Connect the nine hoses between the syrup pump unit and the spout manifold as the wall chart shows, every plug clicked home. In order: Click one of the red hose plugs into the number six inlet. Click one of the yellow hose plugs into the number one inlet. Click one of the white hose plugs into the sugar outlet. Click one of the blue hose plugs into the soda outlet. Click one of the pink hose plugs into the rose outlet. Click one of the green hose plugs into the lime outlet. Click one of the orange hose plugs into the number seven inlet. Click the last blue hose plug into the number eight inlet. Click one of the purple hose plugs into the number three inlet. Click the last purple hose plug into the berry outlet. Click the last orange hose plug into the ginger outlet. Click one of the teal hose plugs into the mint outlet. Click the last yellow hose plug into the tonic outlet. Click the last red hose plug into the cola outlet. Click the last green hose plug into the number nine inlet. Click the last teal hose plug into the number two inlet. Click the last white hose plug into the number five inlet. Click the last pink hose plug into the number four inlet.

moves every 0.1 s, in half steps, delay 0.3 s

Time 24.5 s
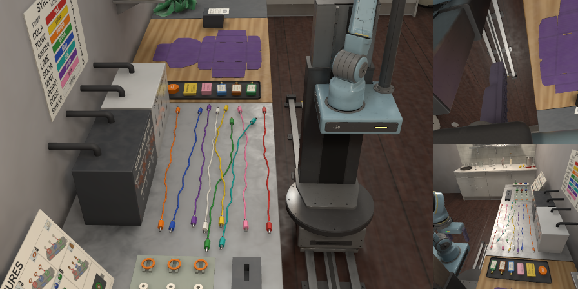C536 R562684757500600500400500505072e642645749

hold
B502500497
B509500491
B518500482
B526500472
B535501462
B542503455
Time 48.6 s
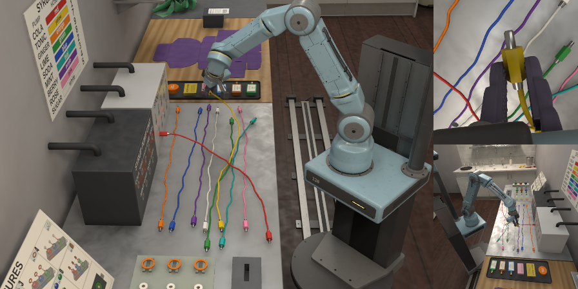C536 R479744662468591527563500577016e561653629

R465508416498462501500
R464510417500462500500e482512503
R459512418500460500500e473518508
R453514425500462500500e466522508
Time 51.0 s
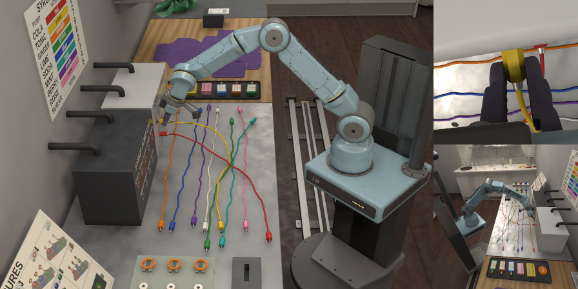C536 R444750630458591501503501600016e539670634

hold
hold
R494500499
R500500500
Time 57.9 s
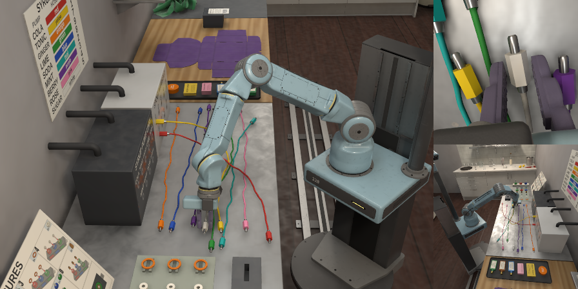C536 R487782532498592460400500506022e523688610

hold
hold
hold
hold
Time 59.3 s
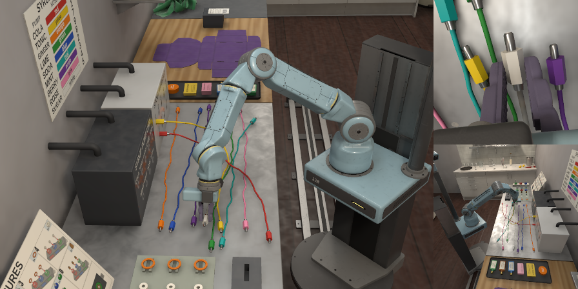C536 R487771532494592461401500515016e530678610

R494418512499538498500e555448493
R486438534499538498500e550456502
R476460557500538500500e538466513
R469492572500538500500
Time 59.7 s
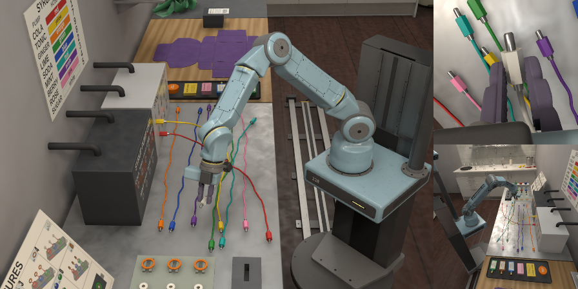C536 R487752532483592464410500543016e542666608

R469516577500538500500
R470530576500538503500
R470532576500538503500
R471532573500538500500
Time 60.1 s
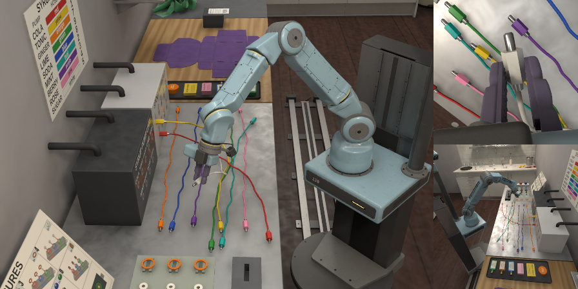C536 R482746545473591470426501567016e548661611

R469532574500538500500
R470534576501538502500
R470532576501538502500
R469534577500538500500
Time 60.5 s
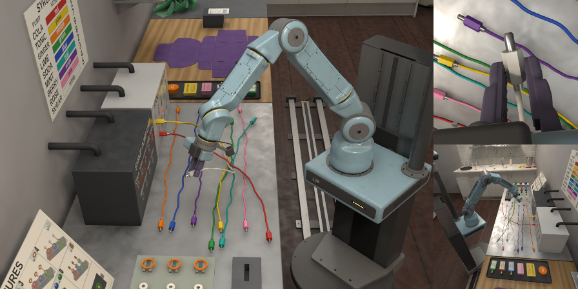C536 R475753561465591478448501585016e548660611

R467534576500538500500
R461534573501538502500
R455534565501538502500
R446532554500534500500
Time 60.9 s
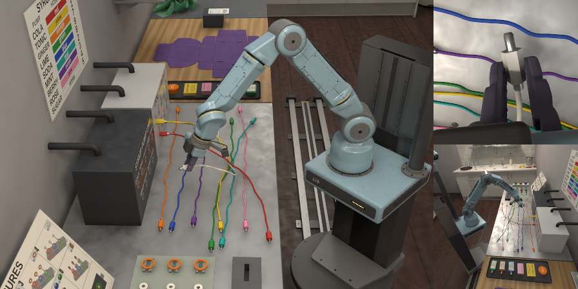C536 R468760578460591489474501597016e546662609

R444528538500526500500
R450524524501516502500
R463516511
R480506503
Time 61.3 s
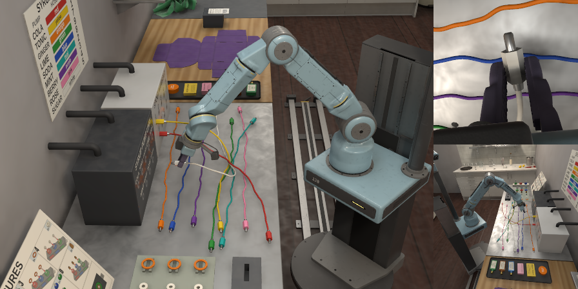C536 R458767591458591500500500600016e539669606

hold
hold
hold
hold
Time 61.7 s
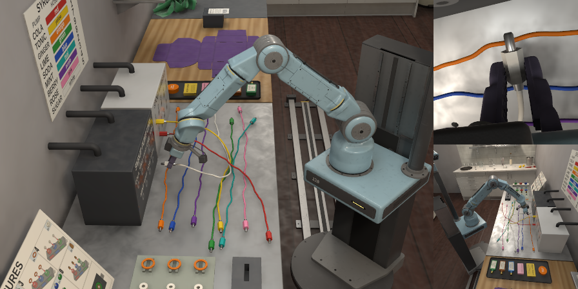C536 R451770593458591502505500600016e535673606

hold
hold
hold
R498500501
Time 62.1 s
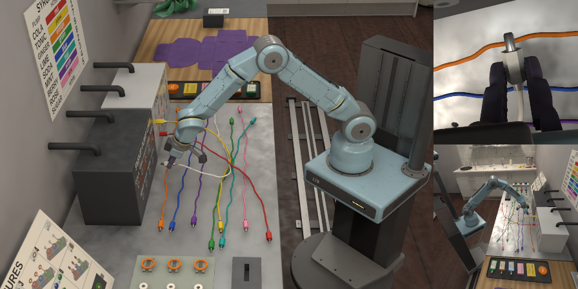C536 R451770593457590502505500600016e535672606

R491500512500500497500
R483498521499500496500
R478496524499500496500
R477496520500500497500
R478498514500500497500
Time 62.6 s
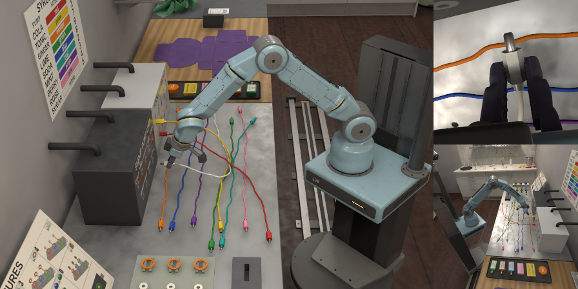C536 R450770595459591502505500600016e534674608

R481500507
R481500502
R482500499
R480500500
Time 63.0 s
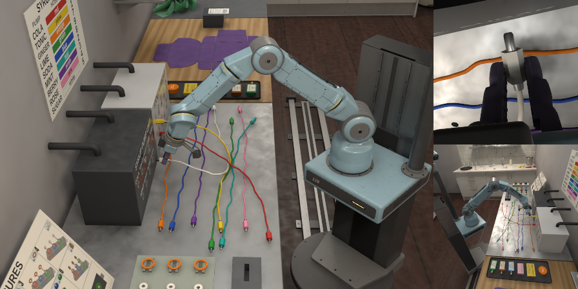C536 R445769599461592502505500600016e531677612

R478500502e487516510
R477500500
R476502501
R476502501
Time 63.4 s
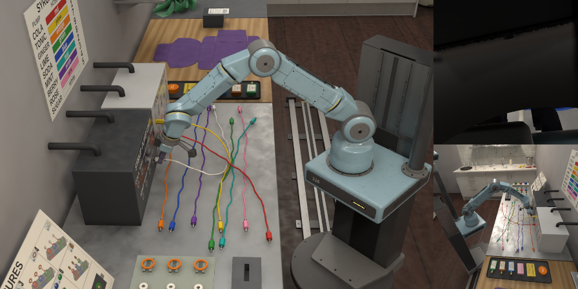C536 R442769599461592502505500600016e529679612

R486500501
R493500501
R500500500
R501500502
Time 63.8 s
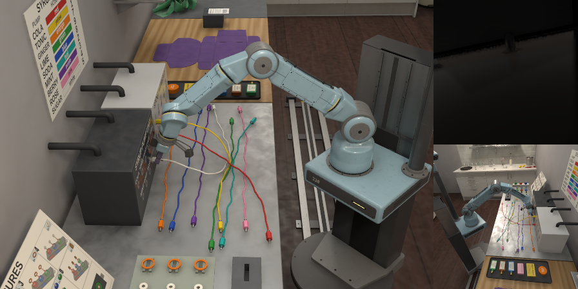C536 R440769599462593502505500600016e528681613

hold
hold
R500500500500500500514
hold
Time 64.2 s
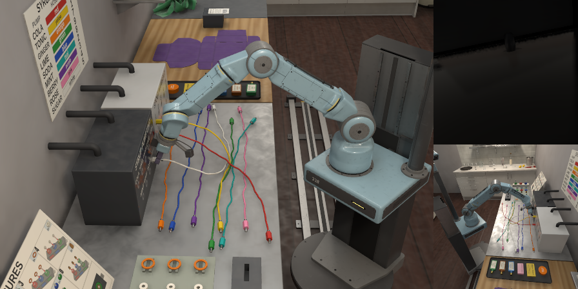C536 R440769599461592502504500600016e529680613

hold
R501500502
hold
hold
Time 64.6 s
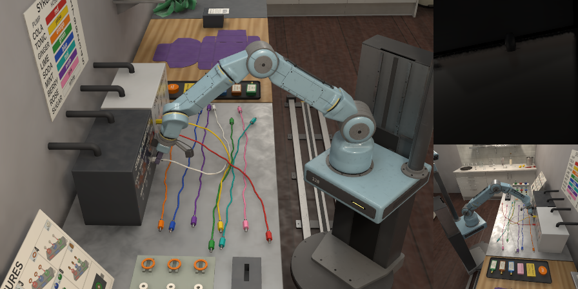C536 R440769599461592502504500600030e529680613

R504492499
R515476496
R531466494500496500500
R551464494500486500500
R555472490501474502500
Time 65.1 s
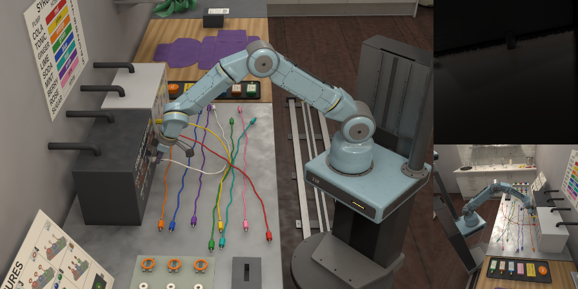C536 R442767598461592502504500600030e530678613

R550480476501466502500
R537490463500464500500
R526496455500462500500
R518500451500462500500
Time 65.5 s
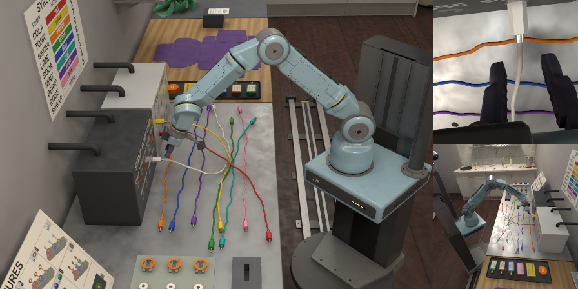C536 R453761595460592496487499599030e538669616

R514504449499462498500
R514506449497462500500
R511504449498462501500
R510506447498462501500
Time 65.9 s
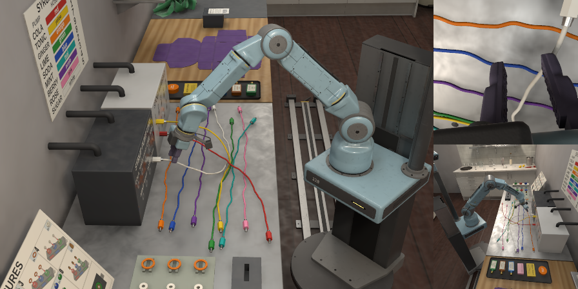C536 R457761585463592485460500592030e539669620

R509506450498462501500
R511506451500462500500
R508506448500464500500
R508506448498462501500
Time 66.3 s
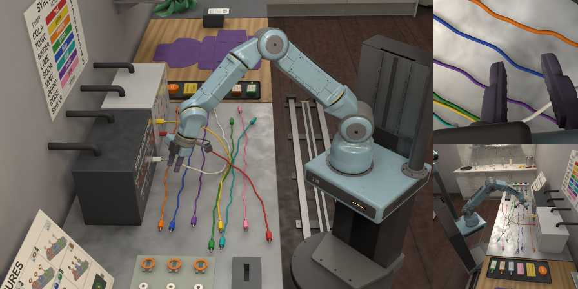C536 R459762574469591474435500576030e535672623

R509506450498462501500
R511506451500462500500
R510506447499462498500
R509508450497462500500e471540502
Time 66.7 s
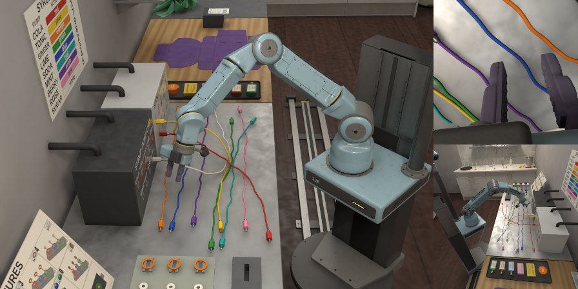C536 R461763563477591466417499555030e531678624

R508512451498462501500
R507514454498464501500
R509516453499466498500
R507524460499474498500
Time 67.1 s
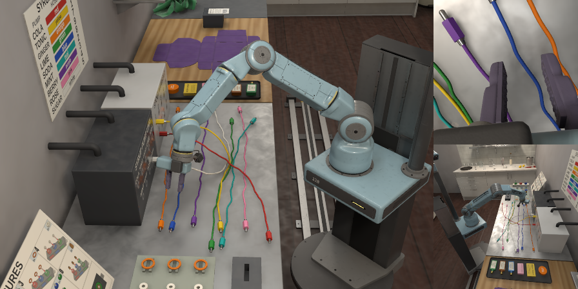C536 R463765552488591460404500529030e525686623

R504532469500486500500
R504526482500494500500
R501514492
hold
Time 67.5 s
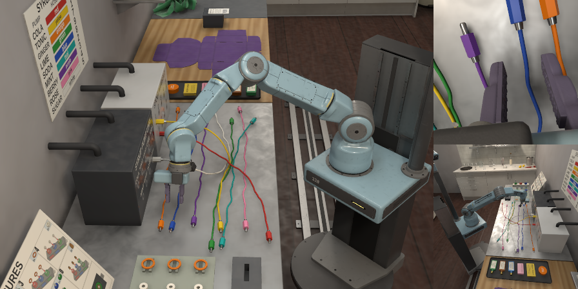C536 R464770543496591458401500510030e520693619

hold
hold
R495510486501500502492
R490520475
R489528466500498500500
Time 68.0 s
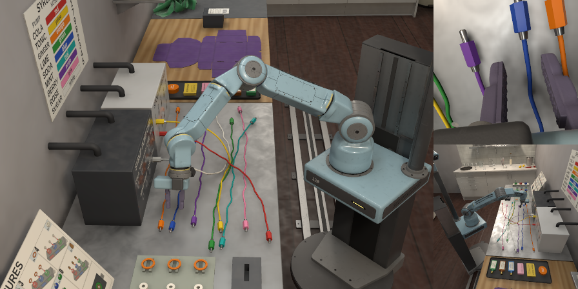C536 R465771542497591458400500509030e519695618

R490528470
R492528476
R495526484
R497522490
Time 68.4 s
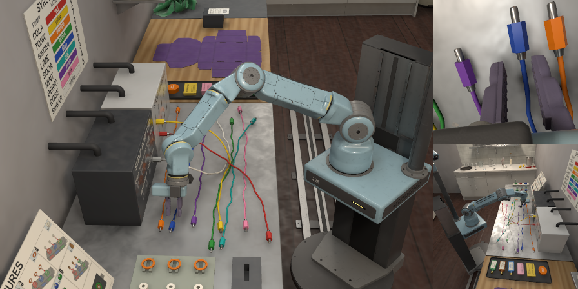C536 R462776536497591458400500508022e517700613

R498518491
R499512496
hold
hold
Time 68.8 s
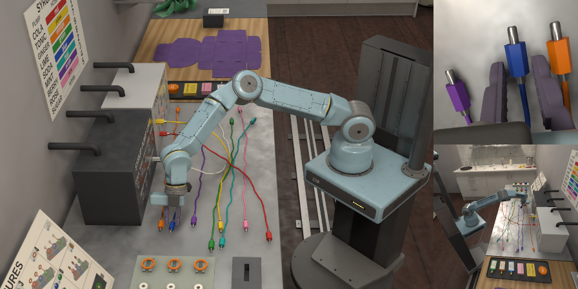C536 R462781534497591458400500508022e515704610

R500500500500500500478
hold
hold
hold
hold
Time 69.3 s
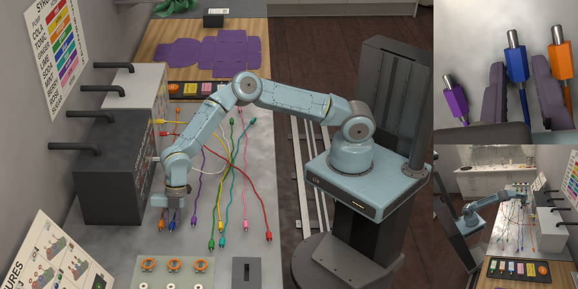C536 R461782533496591458400500508018e515704610

hold
hold
hold
R500476500500502500500
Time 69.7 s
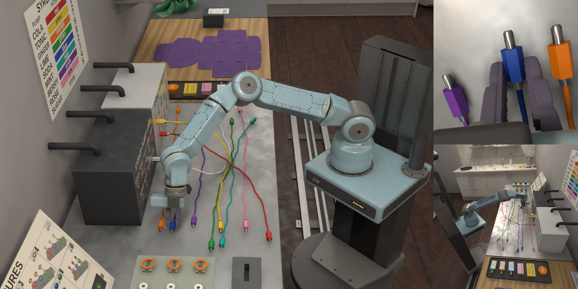C536 R461782533496591458400500508016e515704610

R502452499500506500500
R502430499500518500500
R500422497500528500500
R498414497500534500500
R499414498502536499500e537438489
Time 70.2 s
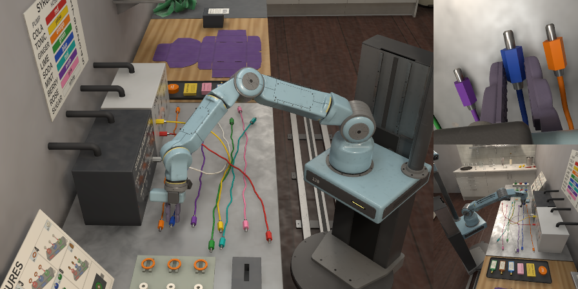C536 R462771533492591459402500518016e518697610

R498414501502538499500e540440489
R500416510500538500500
R502426529500538500500
R501442550500538500500
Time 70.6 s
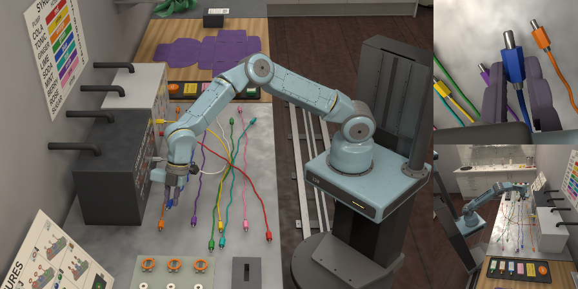C536 R461754533483591462409500541016e526684607

R501464570500538500500
R501486580500538500500
R502500584500536500500
R502506584500536500500
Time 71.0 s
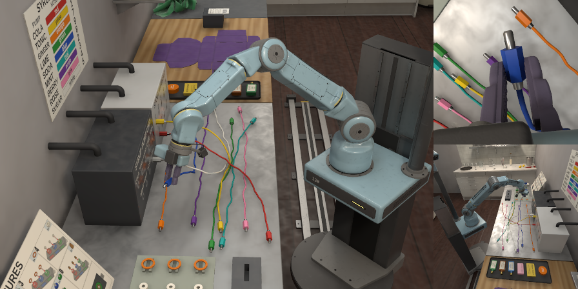C536 R462742545471591469427500568016e536671609

R500510586500538500500
R502512584502538499500
R502510584502538499500
R502508584500538500500
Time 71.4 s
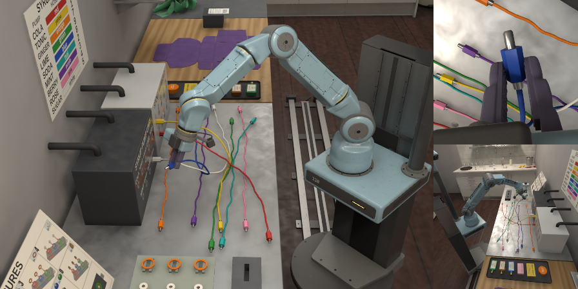C536 R462743563464591478449501586016e543664614

R500510586500538500500
R499512587502536499500
R495512585503536500500e509494508
R485514582501536502500
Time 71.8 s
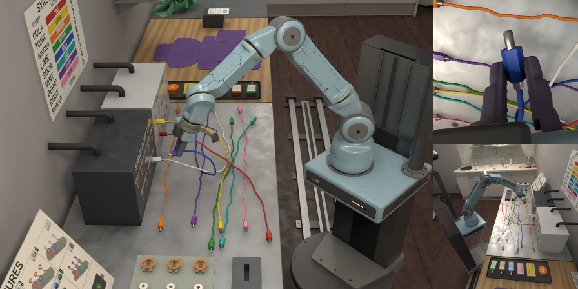C536 R463745580460591487472501596016e549660616

R470520569500532500500
R456522551500526500500
R456518531500516500500
R465512514
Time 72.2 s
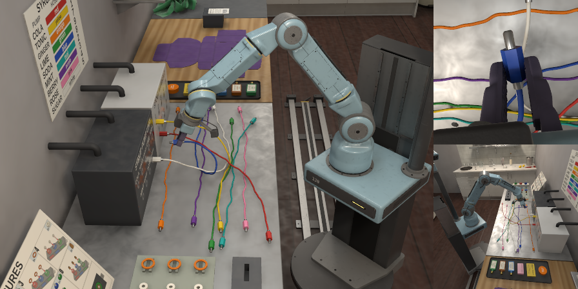C536 R459748597458591499497500600016e548660617

R479506506
R493504501
hold
hold
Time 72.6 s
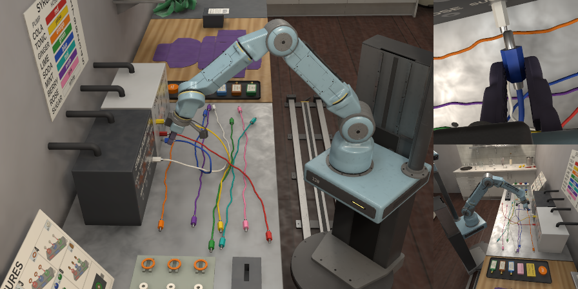C536 R452751601458591502504500600016e543665617

R492498509
R483494521
R478496524
R477498520
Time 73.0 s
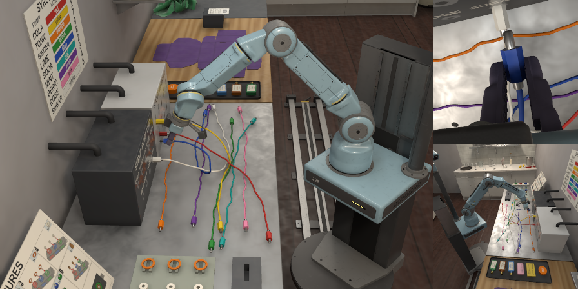C536 R451751602458591502504500600016e542665618

R479498512500502500500
R479498506
R480500503
R481500502
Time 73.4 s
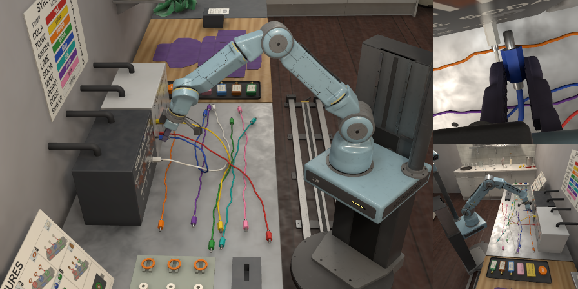C536 R447750606458591502505500600016e540668620

R483500501
R480500500
R477500500
R476500501
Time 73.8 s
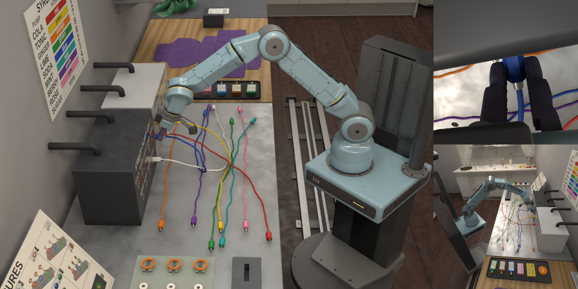C536 R443750607458591502506500600016e537670620

R477500500
R487500500
R493500501
R500500500
